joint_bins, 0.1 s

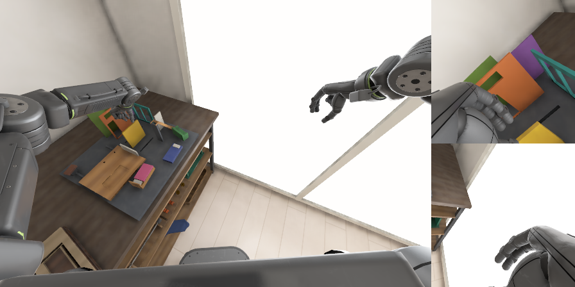R joints 137 84 -121 128 82 -69 35, 442 -310 348, 0 0 -100, 98 17 0, 29, tips 13 19 105, 20 60 105, 6 60 105, -8 34 56, -18 33 50. L joints 92 32 -119 60 67 -70 101, 663 347 155, 0 0 -100, -47 -88 0, 18, tips 12 -24 105, 20 -55 105, 5 -54 106, -9 -34 55, -18 -33 50. Torso joints 759. Base. Camera 129 -5 642, 61 -3 -79, -6 -100 0

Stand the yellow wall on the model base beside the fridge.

128 128 128 128 128 128 128 92 128 128 128 128 128 128 128 128 128 128 128 128 128 128 128 124 126 128 125 127 131 129 58 128 128 128 128 128 128 128 128 128 128 128 128 128 128 128 128 128 128 128
